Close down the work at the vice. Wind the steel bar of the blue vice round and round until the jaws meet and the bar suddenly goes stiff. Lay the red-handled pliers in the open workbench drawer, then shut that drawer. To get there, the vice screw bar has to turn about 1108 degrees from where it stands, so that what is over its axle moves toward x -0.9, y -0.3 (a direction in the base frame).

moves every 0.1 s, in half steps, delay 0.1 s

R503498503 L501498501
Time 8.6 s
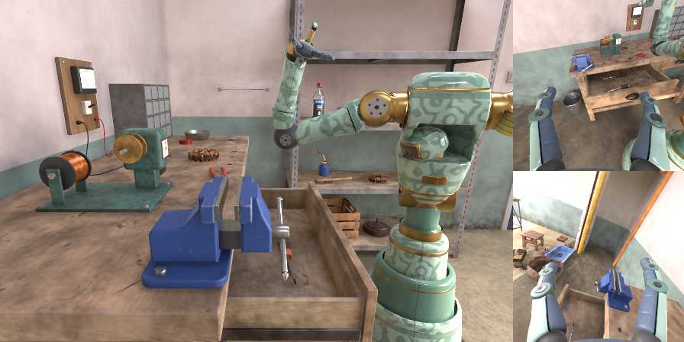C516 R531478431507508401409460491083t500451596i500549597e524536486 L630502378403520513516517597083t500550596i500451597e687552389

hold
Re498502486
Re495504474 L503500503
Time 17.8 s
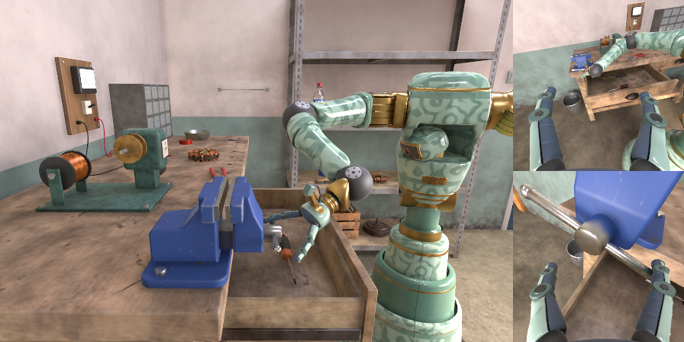C516 R511566367420548464450480584083t500450596i500561590e527518439 L630502378403521513517517597083t500550596i500451597e687552389

R502546411i500496503
R503508397i500487510
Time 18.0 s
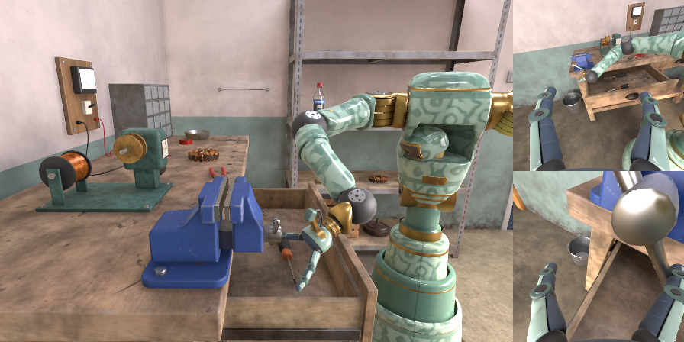C516 R511573359420548465450479584083t500450596i500571582e532523432 L631502378403521513516517597083t500550596i500451597e687552389

R503468400i500481514 L499500501
R502430417i500476516 L500500500
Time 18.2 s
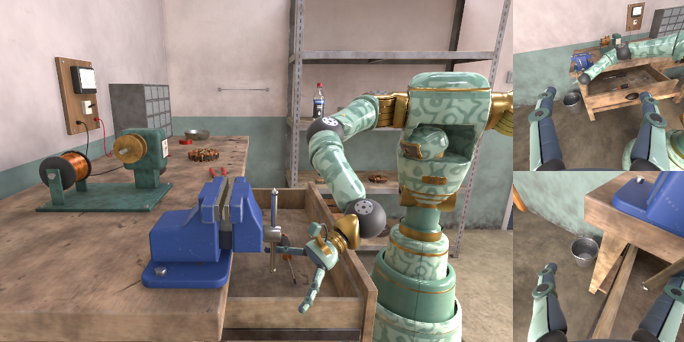C516 R511573348420549465451480585083t500450596i500571581e540526423 L631502378403521513516517597083t500550596i500451597e687552389

R498400448i500471517
R498382489i500470516
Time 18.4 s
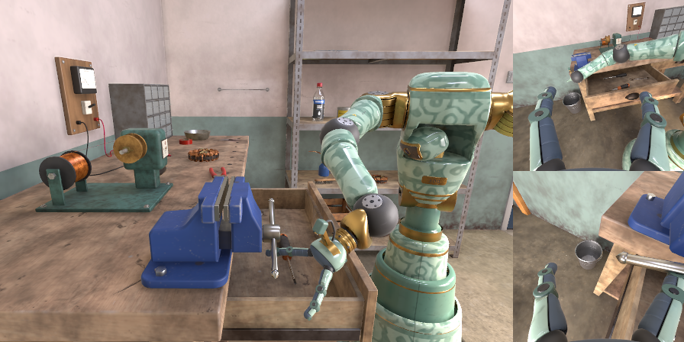C516 R512565340420548464451482585083t500450596i500562589e546526417 L630502378403521513516517597083t500550596i500451597e687552389

R497398535i500481507
R494420573i500497501
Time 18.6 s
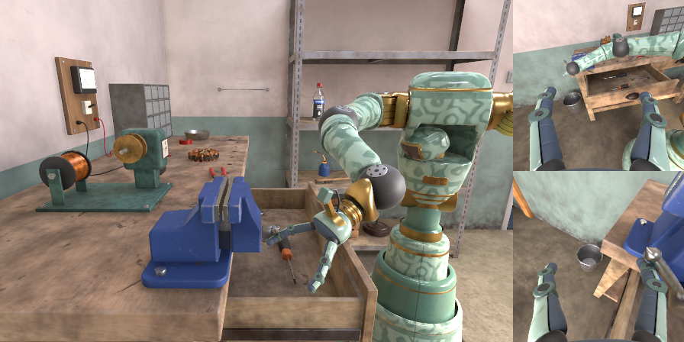C516 R512553340420548464450481584079t500450596i500540600e545519417 L631502377403520513516517597083t500550596i500451597e687552389

R494450597i500508498e429456576
R493490607i500517496
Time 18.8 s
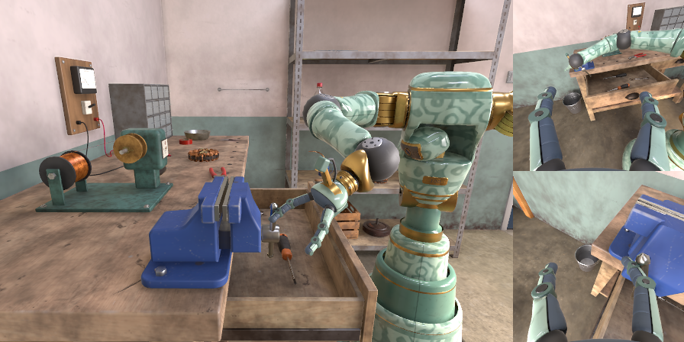C516 R512545348421548463449481584067t500451596i500529602e537513424 L631502378403520513516517597083t500550596i500451597e687552389

R491528600i500522495
R491554579i500526493 L497498503
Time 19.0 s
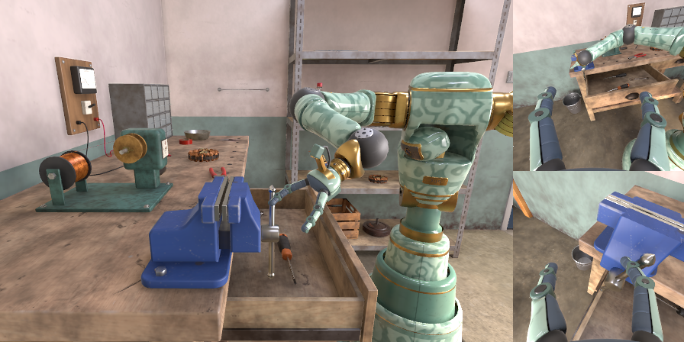C516 R512545359420548463449480584068t500450596i500529601e530510433 L631502378403520513516517597083t500550596i500451597e687552389

R491564552i500528491
R495554527i500524489
